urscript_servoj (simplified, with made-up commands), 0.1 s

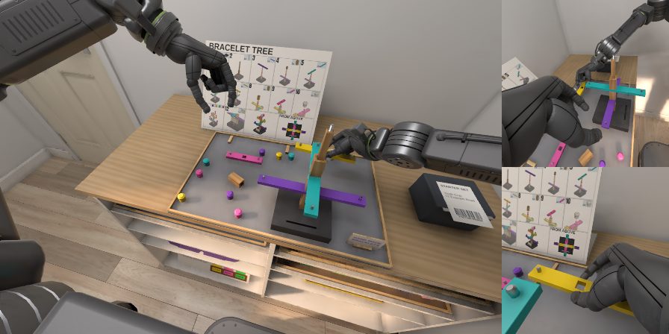R joints 106 44 -117 107 58 -29 102, 577 -73 109, 3 61 -79, 100 -6 -2, 11, tips 13 23 105, 13 56 106, 6 37 55, -8 35 49, -18 34 44. L joints 116 62 -93 103 136 -71 3, 434 161 298, -38 -32 -87, -64 77 0, 19, tips 13 -17 105, 13 -62 105, 6 -37 62, -8 -33 55, -18 -33 50. Torso joints 623. Base. Camera 130 21 492, 65 17 -74, 26 -97 0
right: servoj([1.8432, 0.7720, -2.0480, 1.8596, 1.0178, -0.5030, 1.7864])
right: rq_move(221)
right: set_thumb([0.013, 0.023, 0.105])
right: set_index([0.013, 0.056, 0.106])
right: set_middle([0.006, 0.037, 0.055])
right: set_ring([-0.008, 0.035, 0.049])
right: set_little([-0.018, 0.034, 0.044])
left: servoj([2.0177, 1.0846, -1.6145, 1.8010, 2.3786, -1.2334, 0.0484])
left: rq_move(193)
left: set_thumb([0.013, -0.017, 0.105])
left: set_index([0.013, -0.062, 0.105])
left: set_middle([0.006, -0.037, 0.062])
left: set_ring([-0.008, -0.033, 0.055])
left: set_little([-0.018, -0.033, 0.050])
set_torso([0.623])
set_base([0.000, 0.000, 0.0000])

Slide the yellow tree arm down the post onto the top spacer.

right: servoj([1.9741, 0.8274, -2.0239, 1.9123, 1.1836, -0.5997, 1.7509])
right: rq_move(255)
right: set_thumb([0.014, 0.033, 0.103])
right: set_index([0.014, 0.045, 0.103])
left: servoj([2.0171, 1.0851, -1.6150, 1.8017, 2.3778, -1.2329, 0.0480])
left: rq_move(192)
left: set_index([0.013, -0.061, 0.105])
set_base([0.000, 0.000, -0.0003])
